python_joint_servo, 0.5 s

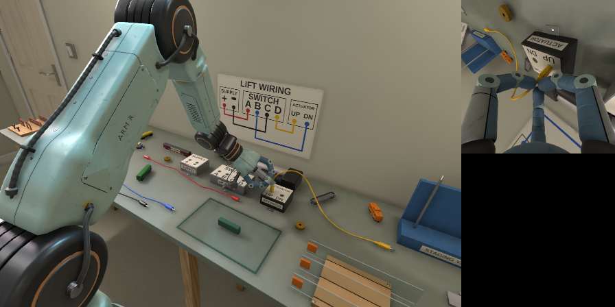R joints -11 37 106 -80 51 25, 549 -76 935, 35 -69 -63, 68 65 -34, 5, tips 0 -12 131, 8 4 130, -8 6 131. Torso joints 284. Base. Camera -55 -287 1391, 74 45 -49, 53 -85 2
arm.servo_j([-0.199, 0.640, 1.845, -1.397, 0.883, 0.429])
arm.gripper.move(0.005)
arm.move_thumb(0.000, -0.012, 0.131)
arm.move_index(0.008, 0.004, 0.130)
arm.move_middle(-0.008, 0.006, 0.131)
torso.move(0.284)
base.move(0.000, 0.000, 0.000)

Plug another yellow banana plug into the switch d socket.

arm.servo_j([-0.273, 0.524, 1.896, -1.278, 0.941, 0.322])
arm.gripper.move(0.024)
arm.move_thumb(0.000, -0.020, 0.132)
arm.move_index(0.016, 0.010, 0.132)
arm.move_middle(-0.018, 0.010, 0.133)
